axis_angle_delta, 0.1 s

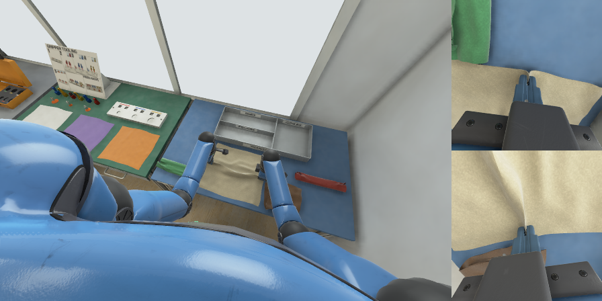R 486 -65 24, 0 -1 -100, 100 -3 0, 3. L 496 234 24, 0 0 -100, 100 -3 0, 3. Base. Camera 96 20 897, 49 15 -86, 29 -96 0

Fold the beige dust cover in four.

right position: 0.0 -0.1 1.0; gripper: 0.1
left position: -0.1 0.1 1.0; gripper: 0.0
base: 0.0 0.0 0.0
